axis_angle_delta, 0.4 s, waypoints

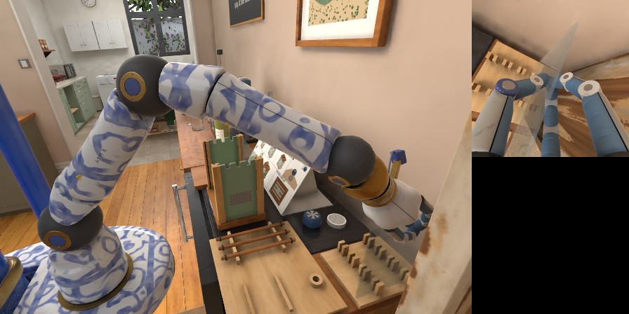R 713 -208 191, 71 -1 -71, 0 -100 0, 0, tips 0 -9 146, 5 4 145, -5 4 146. Base. Camera 303 -471 539, 21 87 -44, 96 -27 -6

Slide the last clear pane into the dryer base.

position: -0.3 0.5 4.5; rotation: -0.30 0.09 0.95 1.1; gripper: 3.9; thumb: 0.0 2.8 -2.1; index: -3.2 -2.0 -3.2; middle: 3.2 -2.0 -3.4
base: 0.0 0.0 0.0
